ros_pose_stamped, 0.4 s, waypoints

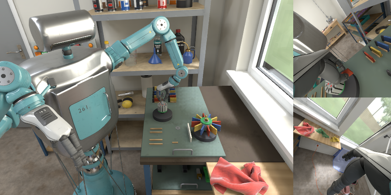R 390 -266 1178, 0 0 -100, 100 0 0, 96, tips 15 -12 123, 21 106 124, 4 106 125. L 229 452 902, -5 -2 -100, 81 58 -6, 5, tips 15 -33 124, 16 -62 125, 6 -44 71. Base. Camera 770 -412 1541, -52 68 -52, 81 58 -6
right_pose: {position: {x: 0.3902, y: -0.2663, z: 1.1783}, orientation: {x: -0.707, y: -0.707, z: 0.000, w: 0.000}}
right_gripper: {position: 0.0960}
right_thumb: {thumb_x: 0.0150, thumb_y: -0.0120, thumb_z: 0.1231}
right_index: {index_x: 0.0212, index_y: 0.1056, index_z: 0.1243}
right_middle: {middle_x: 0.0040, middle_y: 0.1063, middle_z: 0.1253}
left_pose: {position: {x: 0.2290, y: 0.4516, z: 0.9017}, orientation: {x: -0.458, y: -0.888, z: 0.022, w: 0.017}}
left_gripper: {position: 0.0048}
left_thumb: {thumb_x: 0.0152, thumb_y: -0.0328, thumb_z: 0.1238}
left_index: {index_x: 0.0157, index_y: -0.0616, index_z: 0.1252}
left_middle: {middle_x: 0.0065, middle_y: -0.0435, middle_z: 0.0705}
base: {forward: 0.0000, left: 0.0000, turn_left: 0.000}

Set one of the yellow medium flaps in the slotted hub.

right_pose: {position: {x: 0.3901, y: -0.2663, z: 1.1783}, orientation: {x: -0.707, y: -0.707, z: 0.000, w: 0.000}}
left_pose: {position: {x: 0.2266, y: 0.4546, z: 0.9235}, orientation: {x: -0.470, y: -0.882, z: 0.022, w: 0.017}}
left_gripper: {position: 0.0055}
left_thumb: {thumb_x: 0.0148, thumb_y: -0.0327, thumb_z: 0.1239}
left_middle: {middle_x: 0.0065, middle_y: -0.0435, middle_z: 0.0735}
base: {forward: 0.0001, left: 0.0001, turn_left: 0.000}
